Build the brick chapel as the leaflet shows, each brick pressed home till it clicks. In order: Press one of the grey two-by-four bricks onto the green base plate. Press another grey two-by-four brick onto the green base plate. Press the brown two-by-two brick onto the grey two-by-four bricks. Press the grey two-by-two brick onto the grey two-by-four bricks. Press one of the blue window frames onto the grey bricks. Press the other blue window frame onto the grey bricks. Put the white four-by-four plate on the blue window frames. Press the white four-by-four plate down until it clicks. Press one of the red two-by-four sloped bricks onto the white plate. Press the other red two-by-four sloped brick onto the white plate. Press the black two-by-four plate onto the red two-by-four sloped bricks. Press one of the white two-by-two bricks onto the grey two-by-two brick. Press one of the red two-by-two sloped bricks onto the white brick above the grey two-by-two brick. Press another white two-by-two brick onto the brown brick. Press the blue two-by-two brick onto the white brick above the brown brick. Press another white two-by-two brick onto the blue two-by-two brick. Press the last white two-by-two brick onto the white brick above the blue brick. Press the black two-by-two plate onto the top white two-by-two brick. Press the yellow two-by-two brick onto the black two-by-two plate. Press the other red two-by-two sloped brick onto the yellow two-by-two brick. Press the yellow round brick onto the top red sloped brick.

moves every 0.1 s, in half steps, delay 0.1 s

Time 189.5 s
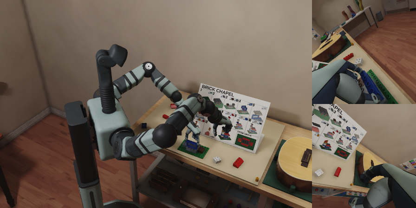C536 R570754542499600500590501543045t512510604i519568605m505568605r492534555e503705481 L544817594484596475417500555037t513493605i512423606m505462553r492463546e483735658

L498506500
L496506499
L496506499
hold
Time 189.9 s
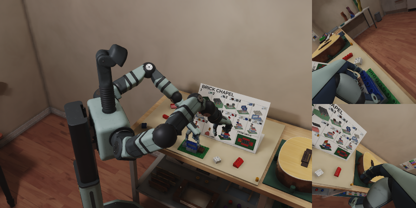C536 R570754542500600500590501543045t512510604i519568605m505568605r492534555e503705481 L544818594484596475417501556037t513493605i512423606m505462553r492463546e484736658

hold
L496500501
L496496501
L496496499498494502500
L494494499497490504500t501464491
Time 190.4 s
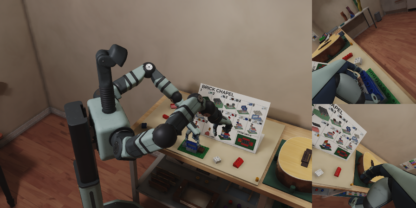C536 R570754542499600500590501543045t512510604i519568605m505568605r492534555e503705481 L544818594484596475417500556037t513493605i512423606m505462553r492463546e484736658

L494498499
L496502499498498500500
L498504500
L498504502
